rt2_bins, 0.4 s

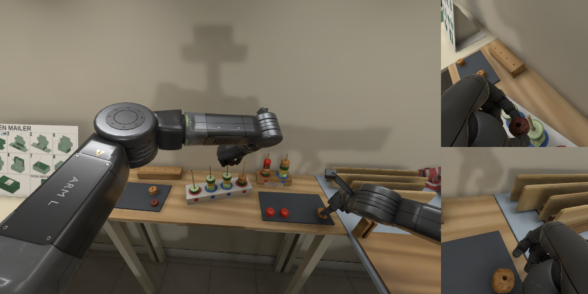R 521 -293 61, 21 27 -94, 78 -62 0, 35, tips 15 12 124, 15 81 126, 6 44 74, -10 41 66, -21 39 59. L 572 53 181, 34 -4 -94, -14 -99 0, 11, tips 16 -27 124, 15 -63 125, 7 -44 67, -10 -41 60, -22 -41 54. Base. Camera 89 12 548, 83 14 -54, 16 -99 0

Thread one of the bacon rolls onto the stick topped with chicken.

0 128 128 128 128 128 128 162 128 128 128 128 128 128 128 128 128 128 128 128 128 128 128 137 101 125 127 129 126 255 128 128 128 128 129 128 128 128 126 127 127 127 128 127 127 128 128 128
